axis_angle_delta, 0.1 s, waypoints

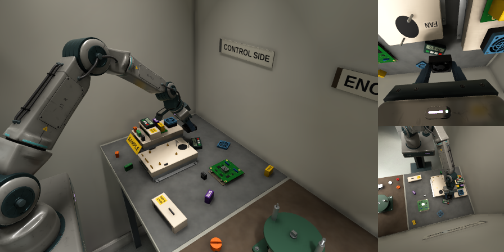R 696 279 104, 47 0 -88, -1 100 -1, 51. Camera 246 -512 670, 42 74 -53, 86 -50 -2

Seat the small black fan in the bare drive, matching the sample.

position: -2.5 -2.3 0.3; rotation: 0.13 0.16 -0.98 3.8; gripper: 4.1
